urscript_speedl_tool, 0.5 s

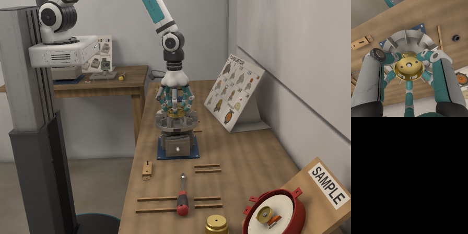R -15 441 1342, 0 100 -1, 97 0 26, 64, tips 0 -41 145, 37 -13 146, 23 31 146, -24 32 146, -39 -14 146. Base. Camera 1446, -1 34 94, 100 4 0

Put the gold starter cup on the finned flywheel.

speedl(in_tool([0.001, 0.001, 0.028, -0.01, 0.01, -0.04]), a=5)
rq_move(175)
set_thumb([0.000, 0.000, 0.000])
set_index([0.000, 0.000, 0.000])
set_middle([0.000, 0.000, 0.000])
set_ring([0.000, 0.000, 0.000])
set_little([0.000, 0.000, 0.000])
set_base([0.000, 0.000, 0.000])
